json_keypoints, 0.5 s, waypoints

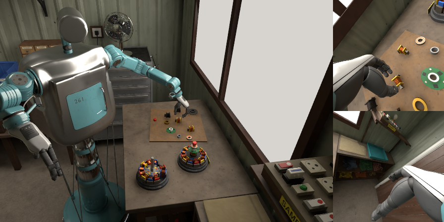R 451 -375 437, 0 0 -100, 100 0 0, 96, tips 15 -12 123, 21 106 124, 4 106 125. L 295 561 78, -21 -15 -97, -78 -56 26, 39, tips 15 -20 124, 24 -73 125, 6 -74 125. Base. Camera 1038 -567 960, -51 67 -54, 79 62 2
{"right": {"points": [450.9, -374.7, 557.2, 393.0, -374.6, 437.2, 509.0, -374.5, 437.3], "thumb": [15.0, -12.0, 123.1], "index": [21.2, 105.6, 124.3], "middle": [4.0, 106.3, 125.3]}, "left": {"points": [320.1, 579.1, 194.4, 272.1, 544.6, 85.9, 318.1, 577.7, 70.8], "thumb": [15.1, -19.9, 124.3], "index": [23.7, -73.4, 125.4], "middle": [6.4, -73.7, 125.0]}, "base": [0.0, 0.0, 0.000]}

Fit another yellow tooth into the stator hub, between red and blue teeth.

{"left": {"points": [320.3, 576.5, 160.4, 272.2, 541.8, 52.0, 318.3, 575.0, 36.9], "thumb": [14.7, -20.2, 124.3], "index": [23.7, -73.5, 125.4]}, "base": [-0.1, 0.1, 0.000]}
